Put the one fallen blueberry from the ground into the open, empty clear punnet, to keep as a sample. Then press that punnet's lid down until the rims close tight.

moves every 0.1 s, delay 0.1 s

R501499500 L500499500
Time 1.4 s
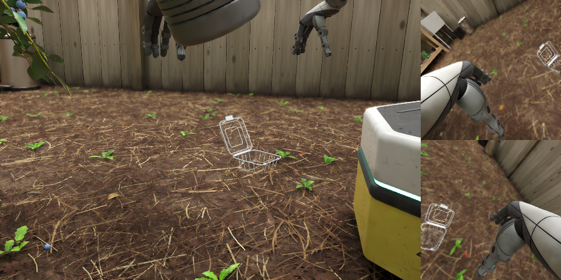C516 R574517552500600500449500586104t509490633i525612635m507613635r489613631e665433553 L479513464500600500551500414104t509510633i525388635m506387635r489387631e498490358

L497507497500498500500t501496501i500504501m500504500r500504500
L493519493500495500500t501493501i500507501m500507500r500507500
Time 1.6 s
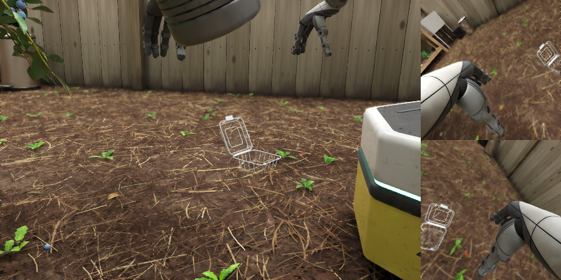C516 R574517552500600500449500586104t509490633i525612635m507613635r489613631e665433553 L478514464500600500552500414104t509509633i525389635m506388635r489388631e498491358

L488533488500492500500t502490500i500510500m500510500r500510500
L484543484500490500500t502490500i500510500m500511500r500511500
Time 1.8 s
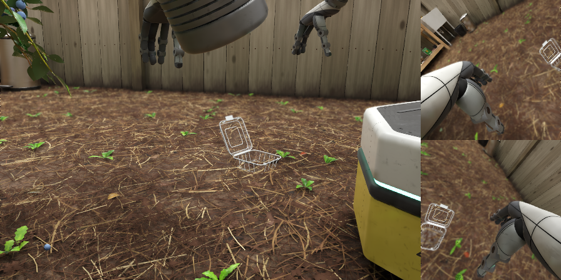C516 R574517552500600500449500586104t509490633i525612635m507613635r489613631e665433553 L476521462501600500556500417092t510503634i525395636m506394635r489394631e501494356

L482549482500488500500t502490500i500510500m500511500r500511500
L481551482499488500500t502490500i500510500m500511500r500511500
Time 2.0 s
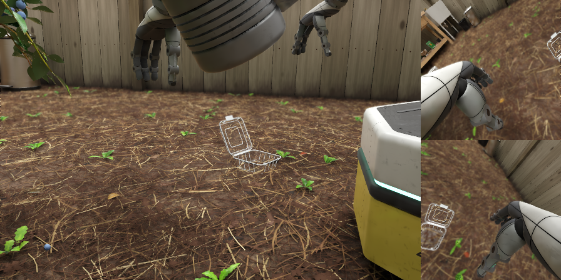C516 R574517552500600500449500586104t509490633i525612635m507613635r489613631e665433553 L472531458501600500563499422079t511497634i525402636m506401635r489401631e506499354

L480552482499487500500t502490500i500510500m500511500r500511500
L480551482500487500500t502490500i500510500m500511500r500511500
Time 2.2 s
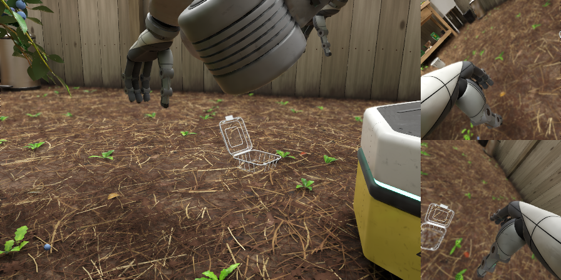C516 R574517552500600500449500586104t509490633i525612635m507613635r489613631e665433553 L468542454502600499570498428066t512490634i525408636m506408635r489408631e510504353

L481552481500488500500t502490500i500510500m500511500r500511500
L481552481499488501500t501492500i500504500m500505500r500505500
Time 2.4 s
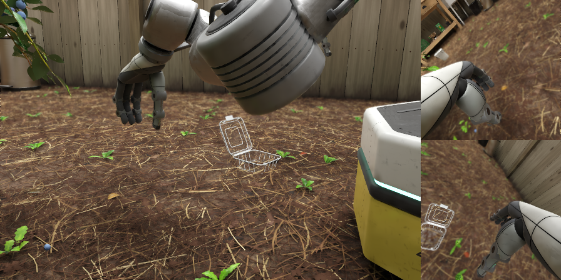C516 R574517552500600500449500586104t509490633i525612635m507613635r489613631e665433553 L464553451503600500576498435053t513484634i525414636m506415635r489415631e515509352

L480552482499487501500t500498500i500505500m500504500r500504500
L480551482500487501500t500498500
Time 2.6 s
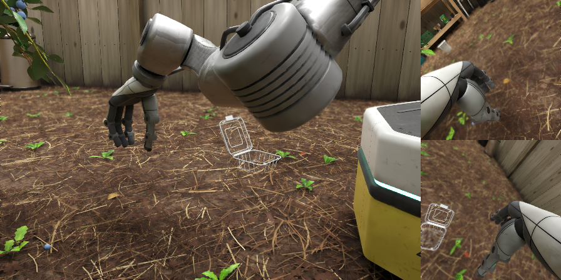C516 R574517552500600500449500586104t509490633i525612635m507613635r489613631e665433553 L460564447503600499581497442047t513481634i525417636m506418635r489417631e519514353

L478549480500487500500t500497500i500504500m500502500
L476547478500487500500t501488498i500508498m500504499
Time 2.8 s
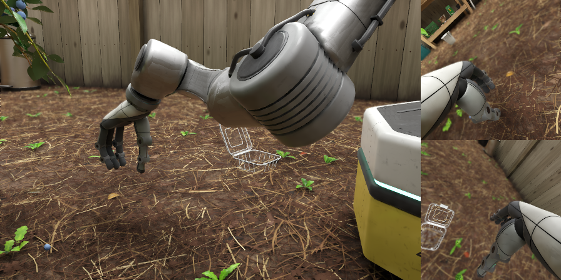C516 R574517552500600500449500586104t509490633i525612635m507613635r489613631e665433553 L456574442503600499586497449045t514480634i525419636m506419635r489419631e523518355

L472540475499487501500t499500500i500501500m500501500
L468531472499487501500t500502500i500498500m500499500
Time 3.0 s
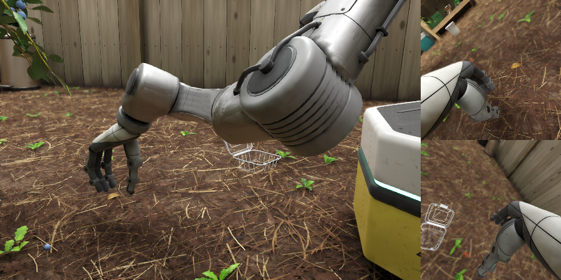C516 R574517552500600500449500586104t509490633i525612635m507613635r489613631e665433553 L450584437504600499590496457035t515474633i525424635m506421635r489419631e525520358

L464521469500487501500
L462513466500487501500m500499500e492497506
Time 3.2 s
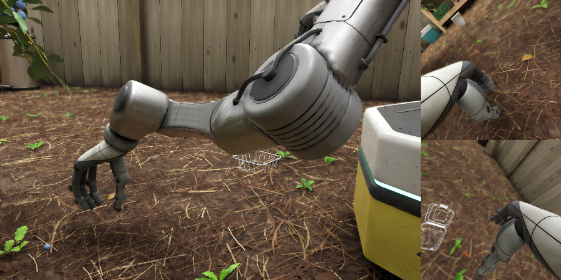C516 R574517552500600500449500586104t509490633i525612635m507613635r489613631e665433553 L443589431504600499594496466043t514479634i525420635m506419635r489419631e525521359

L462507466500488500500
L462503466500489500500
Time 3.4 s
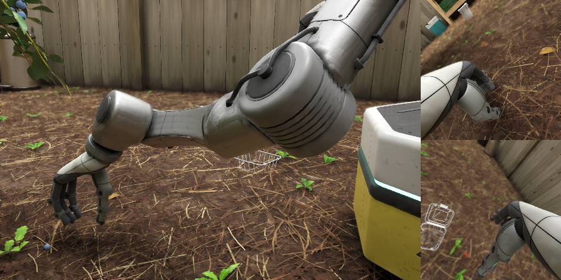C516 R574517552500600500449500586104t509490633i525612635m507613635r489613631e665433553 L436591424505600500596495474043t514479634i525419635m506419635r489419631e522520360

L468502471499491501500
L476501478499493501500
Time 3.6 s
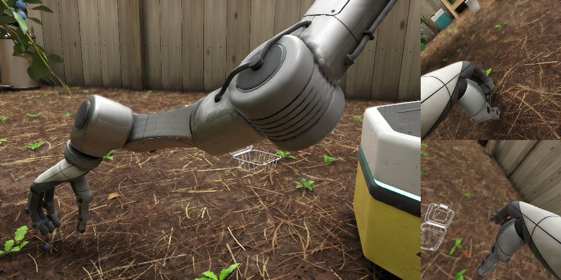C516 R574517552500600500449500586104t509490633i525612635m507613635r489613631e665433553 L429592417505600500598495481043t514479634i525419635m506419635r489419631e520518361

L485499488500496501500
L493498494500498501500
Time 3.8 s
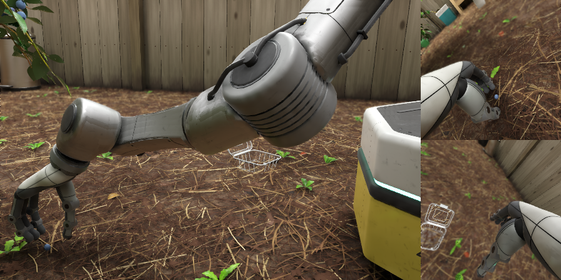C516 R574517552500600500449500586104t509490633i525612635m507613635r489613631e665433553 L425592414505600500599495484043t514479634i525419635m506419635r489419631e519518362

hold
hold
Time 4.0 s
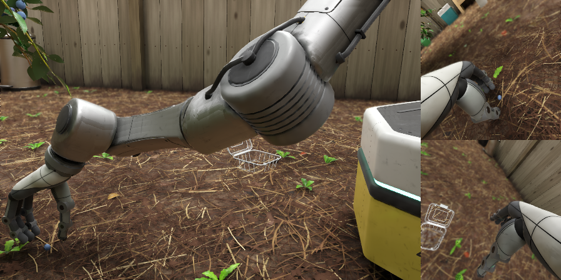C516 R574517552500600500449500586104t509490633i525612635m507613635r489613631e665433553 L425592414504600500599496485043t514479634i525419635m506419635r489419631e519518362

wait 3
L501497500
hold
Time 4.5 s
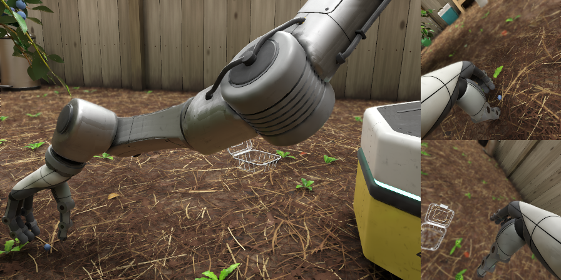C516 R574517552500600500449500586104t509490633i525612635m507613635r489613631e665433553 L425592414504600500599496485043t514479634i525419635m506419635r489419631e519518362

hold
hold
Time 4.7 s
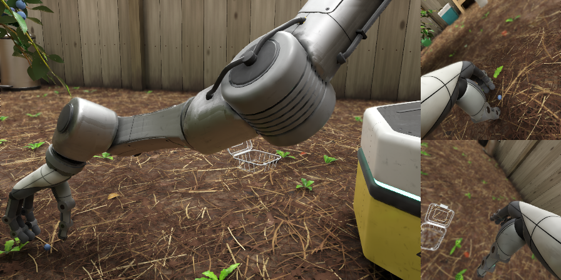C516 R574517552500600500449500586104t509490633i525612635m507613635r489613631e665433553 L425592414504600500599496485043t514479634i525419635m506419635r489419631e519518362

L497505501t500499500i500502500m500502500r500502500
L495512502t501496500i500505500m500505500r500505500
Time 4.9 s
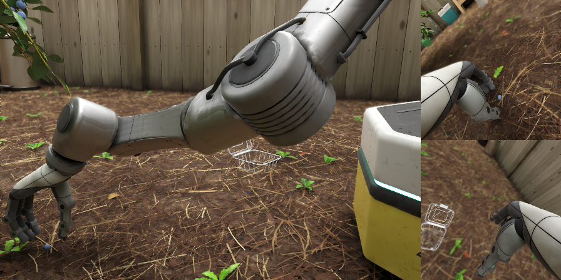C516 R574517552500600500449500586104t509490633i525612635m507613635r489613631e665433553 L425592414504600500599496485043t514479634i525419635m506419635r489419631e519518363

L495514502i500505500r500505500
L496512502t501496500i500505500m500505500r500505500
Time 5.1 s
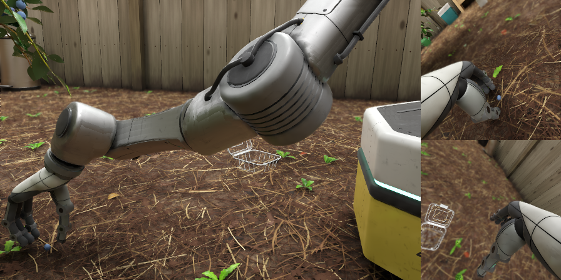C516 R574517552500600500449500586104t509490633i525612635m507613635r489613631e665433553 L424595414504600500599496484038t514477634i525423635m506422635r489422631e518519366

L498509501t500497500i500504500m500504500r500504500
L499506501t500497500
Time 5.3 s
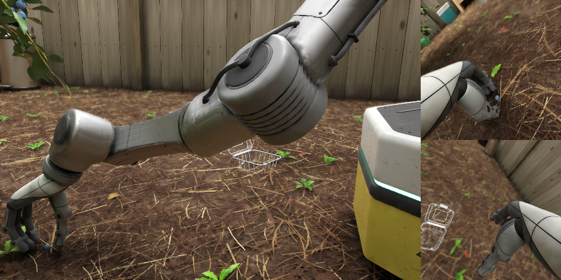C516 R574517552500600500449500586104t509490633i525612635m507613635r489613631e665433553 L423598414504600500599496485033t514475634i525425635m506425635r489425631e518519368

L500502500t500497500
Lt500495499i500504499m500502499
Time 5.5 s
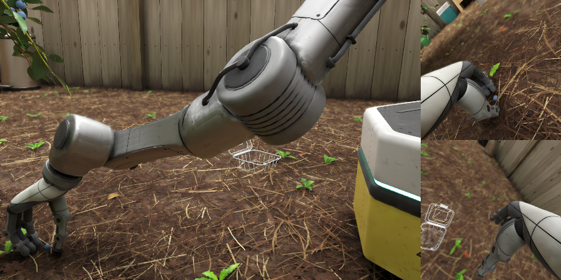C516 R574517552500600500449500586104t509490633i525612635m507613635r489613631e665433553 L423599414504600500599496485030t515473634i525427635m506427635r489427631e518519368

Lt501487497i499508498m500504499
Lt501483495i499510497m500506498
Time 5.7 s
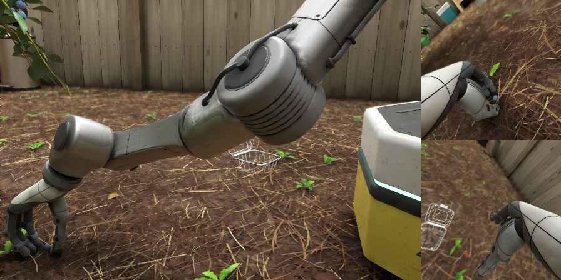C516 R574517552500600500449500586104t509490633i525612635m507613635r489613631e665433553 L423599414504600500599496485026t515470633i525429635m506428635r489427631e518520368

Lt500492498i500505499m500503500r500507500
Lt498506502i501498501m500500501r500508500
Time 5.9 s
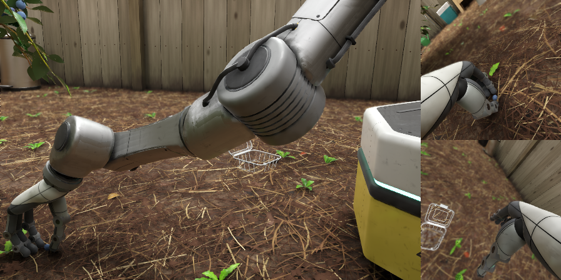C516 R574517552500600500449500586104t509490633i525612635m507613635r489613631e665433553 L423599414504600500599496485010t517460631i524436633m506432634r489427631e518520368

Lt498512504i501493502m500499502r500502500
Lm500503501r500502500
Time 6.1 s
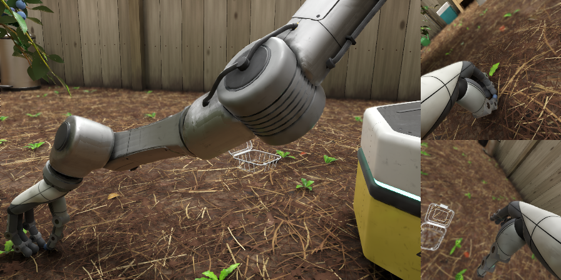C516 R574517552500600500449500586104t509490633i525612635m507613635r489613631e665433553 L423599414504600500599496485015t516464632i525434634m506431635r489433631e518520368

Lm500504500r500504500
Lm500505500
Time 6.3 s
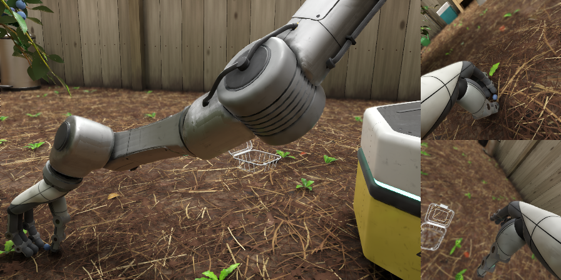C516 R574517552500600500449500586104t509490633i525612635m507613635r489613631e665433553 L423599414504600500599496484023t515470634i525429635m506432635r489433631e518520368

Lm500505500r500506500
Lm500505500r500505500
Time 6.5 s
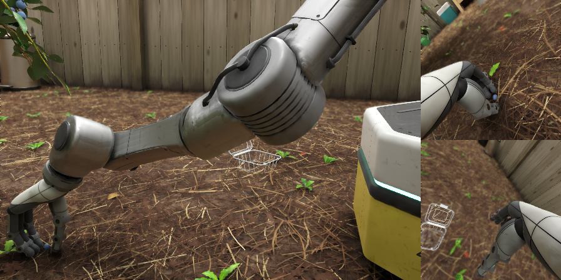C516 R574517552500600500449500586104t509490633i525612635m507613635r489613631e665433553 L423599414504600500599496484022t515471634i525429635m506435635r489437631e518520368

Lm500505500r500505500
Lm500505500r500506500
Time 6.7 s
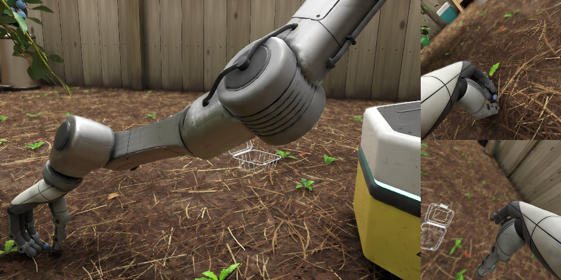C516 R574517552500600500449500586104t509490633i525612635m507613635r489613631e665433553 L423599414504600500599496485020t515471634i525429635m506439635r489440632e518520368

Lm500505500
Lt500497499m500500499r500498500
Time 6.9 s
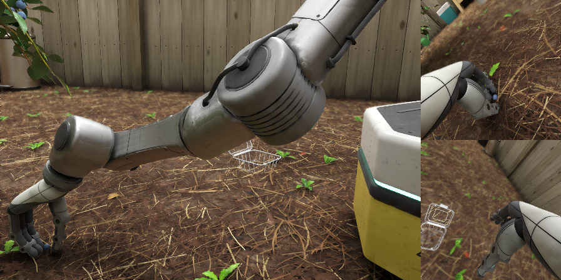C516 R574517552500600500449500586104t509490633i525612635m507613635r489613631e665433553 L423599414504600500599496485019t515471634i525429635m506442635r489443632e518520368

Lt501495499i500501500m500499499
Lm500499500
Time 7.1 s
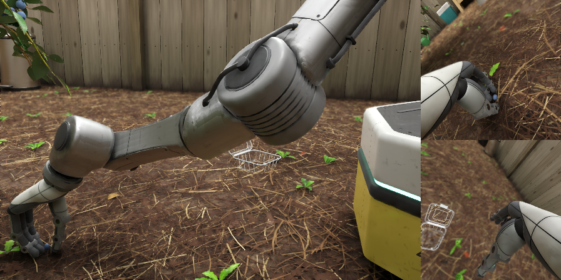C516 R574517552500600500449500586104t509490633i525612635m507613635r489613631e665433553 L423599414504600500599496485017t515469634i525429635m506443635r489443632e518520368

hold
hold
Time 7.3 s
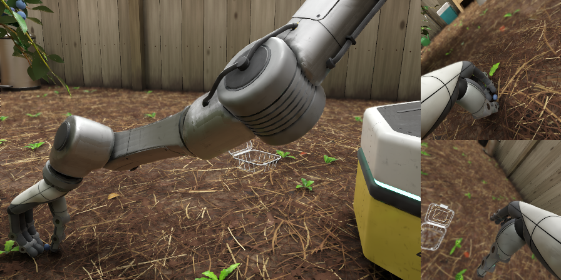C516 R574517552500600500449500586104t509490633i525612635m507613635r489613631e665433553 L423599414504600500599496485014t516466633i525429635m506442635r489440632e518520368

Lt500499500
Li500501500
Lr500501500
Li500502500
Lm500501500
hold
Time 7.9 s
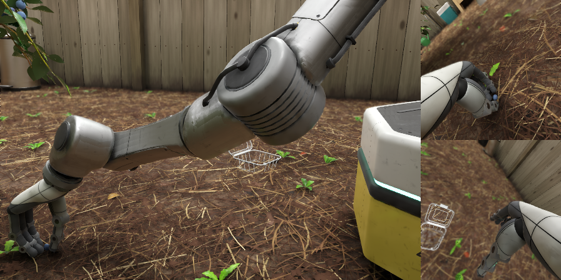C516 R574517552500600500449500586104t509490633i525612635m507613635r489613631e665433553 L423599414504600500599496485012t516465633i525430635m506443635r489441632e518520368

Lt500499500
hold
hold
Lr500501500
Li500502500m500501500
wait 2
Lt500499500
Lr500501500
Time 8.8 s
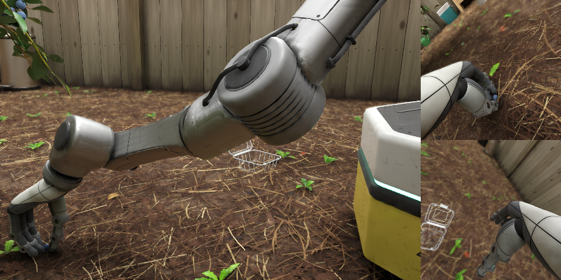C516 R574517552500600500449500586104t509490633i525612635m507613635r489613631e665433553 L423599414504600500599496485010t516463633i525431636m506444635r489443632e518520368

hold
Lt500499500i499502499m500501500
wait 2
Li500501500
hold
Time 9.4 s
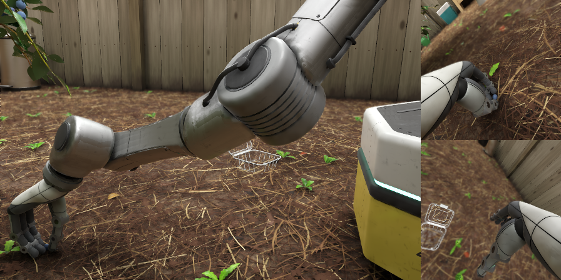C516 R574517552500600500449500586104t509490633i525612635m507613635r489613631e665433553 L423599414504600500599496485007t516462633i525433635m506445635r489444632e518520368

hold
hold
Li500501500r500501500
hold
hold
Lt500499500
hold
Lm500501500
Li500501500
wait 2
Lt500499500i500501500r500501500
hold
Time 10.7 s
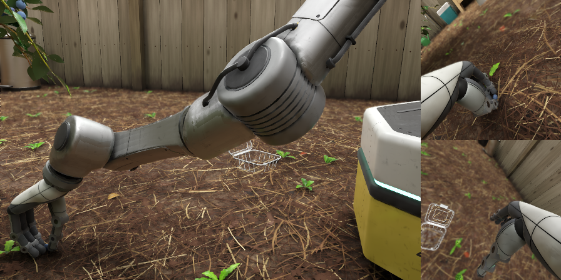C516 R574517552500600500449500586104t509490633i525612635m507613635r489613631e665433553 L423599414504600500599496485006t517462633i525434635m506446635r489444632e518520368

hold
Li500501500
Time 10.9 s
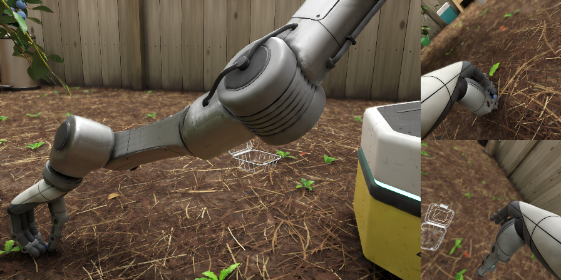C516 R574517552500600500449500586104t509490633i525612635m507613635r489613631e665433553 L423599414504600500599496485005t517461633i525434635m506446635r489445632e518520368

hold
hold
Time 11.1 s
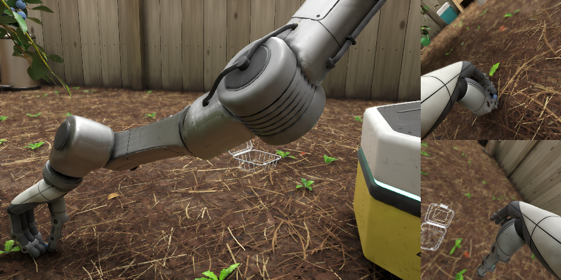C516 R574517552500600500449500586104t509490633i525612635m507613635r489613631e665433553 L423599414504600500599496485005t517461633i525434635m506446635r489445632e518520368

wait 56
Lt500499500i500501500
Lt500499500
L500498500t500499500i500502500
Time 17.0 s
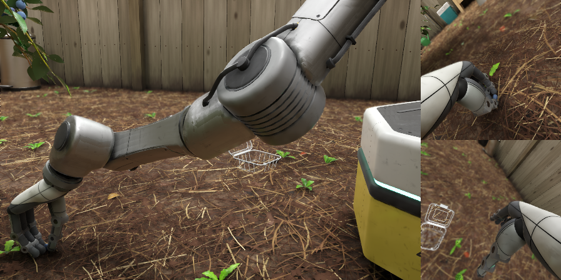C516 R574517552500600500449500586104t509490633i525612635m507613635r489613631e665433553 L423599414504600500599496485004t517461633i525434636m506446635r489445632e518520368

Lt500499500i500502499
hold
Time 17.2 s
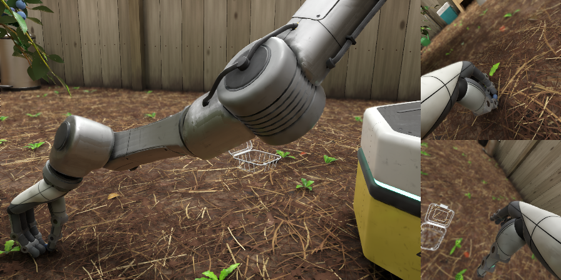C516 R574517552500600500449500586104t509490633i525612635m507613635r489613631e665433553 L423599414504600500599496485004t517461634i525435636m506446635r489445632e518520368

Lm500502500r500501500
hold
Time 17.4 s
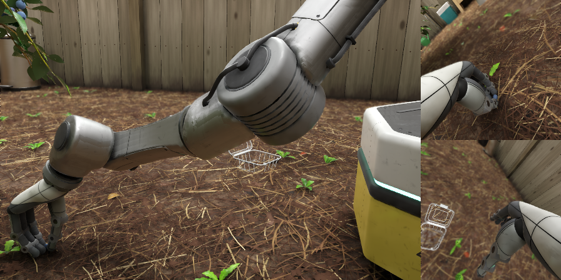C516 R574517552500600500449500586104t509490633i525612635m507613635r489613631e665433553 L423599414504600500599496485003t517461634i525436635m506446635r489445632e518520368

hold
L502490501500501500500t500498500
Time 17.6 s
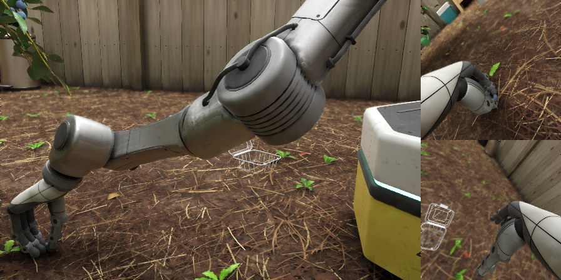C516 R574517552500600500449500586104t509490633i525612635m507613635r489613631e665433553 L423599414504600500599496485003t517461634i525436635m506447635r489446632e518520368

L506483502500502500500
L520484506500503500500i500501500m500501500r500501500
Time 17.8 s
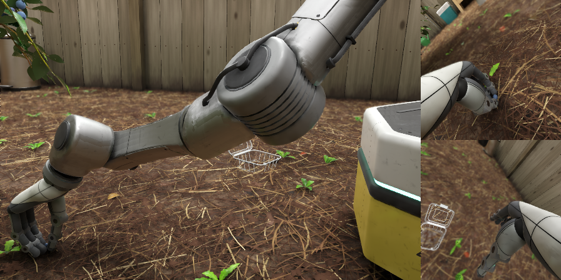C516 R574517552500600500449500586104t509490633i525612635m507613635r489613631e665433553 L423597415504600499599496484002t517460634i525436635m506448635r489446632e518519366

L536492512500504500500i500502500
L548496517500505500500
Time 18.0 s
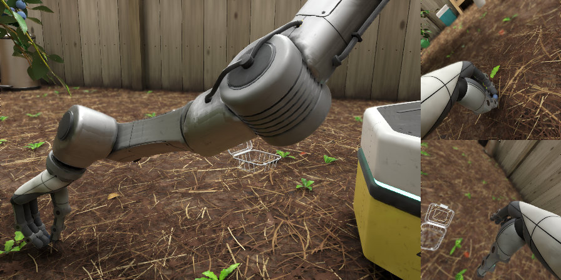C516 R574517552500600500449500586104t509490633i525612635m507613635r489613631e665433553 L428594416504600499598496481002t517460634i525435635m506448635r489446632e522520362

L553497521500506500500r500501500e526511483
L553497527501506500500t500497499m500501499e524511489
